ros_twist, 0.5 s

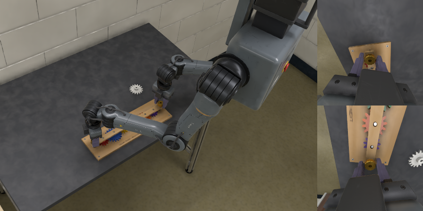R 368 -41 901, 0 0 -100, 100 1 0, 37. L 480 332 901, -1 -1 -100, 81 -59 0, 37. Base. Camera -182 1101 2342, 29 -59 -76, -83 -55 11

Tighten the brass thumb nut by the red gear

right_twist: {linear: {x: 0.000, y: 0.001, z: 0.001}, angular: {x: -0.01, y: 0.00, z: 2.09}}
right_gripper: {position: 0.037}
left_twist: {linear: {x: 0.001, y: -0.001, z: -0.001}, angular: {x: 0.00, y: 0.01, z: 2.09}}
left_gripper: {position: 0.037}
cmd_vel: {linear: {x: 0.000, y: 0.000}, angular: {z: 0.000}}
